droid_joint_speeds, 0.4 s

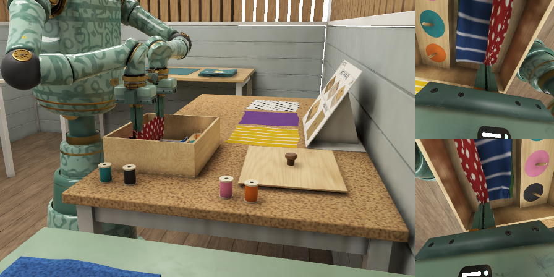R joints 32 50 -50 125 94 -120 9, 337 -235 916, 0 1 -100, 100 1 0, 2. L joints 64 3 -89 95 97 -113 38, 338 -58 915, 0 0 -100, -100 0 0, 2. Torso joints 404. Base. Camera 797 -1220 1202, -23 93 -29, 97 24 0

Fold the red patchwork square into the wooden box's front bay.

[0.00, -0.11, 0.02, -0.24, -0.11, 0.08, -0.20, 0.98, -0.07, -0.02, 0.04, -0.23, -0.12, 0.11, -0.26, 1.00, 0.000, 0.000, 0.000, 0.000]
